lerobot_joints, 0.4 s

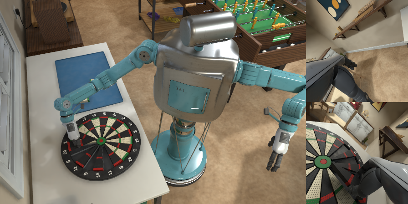R joints 16 45 14 79 71 -80 -57, 454 -486 73, -1 0 -100, 78 63 -1, 17, tips 15 24 125, 16 68 126, 6 44 64. L joints -52 70 72 140 72 -73 33, 353 399 271, 0 0 -100, -100 0 0, 96, tips 15 12 123, 21 -106 124, 4 -106 125. Torso joints 303. Base. Camera 984 62 1149, -64 -18 -74, -31 95 3
{"right_j1.pos": 16.0, "right_j2.pos": 45.1, "right_j3.pos": 14.3, "right_j4.pos": 79.1, "right_j5.pos": 71.2, "right_j6.pos": -80.1, "right_j7.pos": -56.6, "right_grip.pos": 18, "right_thumb_x.pos": 15.4, "right_thumb_y.pos": 24.2, "right_thumb_z.pos": 124.6, "right_index_x.pos": 15.6, "right_index_y.pos": 67.6, "right_index_z.pos": 125.6, "right_middle_x.pos": 6.3, "right_middle_y.pos": 44.4, "right_middle_z.pos": 63.7, "left_j1.pos": -52.3, "left_j2.pos": 70.4, "left_j3.pos": 72.1, "left_j4.pos": 140.1, "left_j5.pos": 72.3, "left_j6.pos": -73.0, "left_j7.pos": 32.7, "left_grip.pos": 100, "left_thumb_x.pos": 15.1, "left_thumb_y.pos": 12.0, "left_thumb_z.pos": 123.1, "left_index_x.pos": 21.2, "left_index_y.pos": -105.7, "left_index_z.pos": 124.2, "left_middle_x.pos": 4.1, "left_middle_y.pos": -106.2, "left_middle_z.pos": 125.3, "t1.pos": 303.0, "forward.pos": 0.0, "left.pos": 0.0, "turn_left.pos": 0.0}

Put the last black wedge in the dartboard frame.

{"right_j1.pos": 16.3, "right_j2.pos": 44.1, "right_j3.pos": 13.6, "right_j4.pos": 77.7, "right_j5.pos": 70.7, "right_j6.pos": -78.6, "right_j7.pos": -58.0, "right_grip.pos": 2, "right_thumb_x.pos": 16.1, "right_thumb_y.pos": 34.9, "right_thumb_z.pos": 122.5, "right_index_x.pos": 16.8, "right_index_y.pos": 57.7, "right_index_z.pos": 123.2, "right_middle_x.pos": 6.3, "right_middle_y.pos": 44.5, "right_middle_z.pos": 63.6, "left_j1.pos": -52.3, "left_j2.pos": 70.3, "left_j3.pos": 72.1, "left_j4.pos": 140.1, "left_j5.pos": 72.4, "left_j6.pos": -72.9, "left_j7.pos": 32.7, "left_grip.pos": 100, "left_thumb_x.pos": 15.1, "left_thumb_y.pos": 12.0, "left_thumb_z.pos": 123.1, "left_index_x.pos": 21.2, "left_index_y.pos": -105.7, "left_index_z.pos": 124.2, "left_middle_x.pos": 4.1, "left_middle_y.pos": -106.2, "left_middle_z.pos": 125.3, "t1.pos": 303.0, "forward.pos": 0.0, "left.pos": 0.0, "turn_left.pos": 0.0}
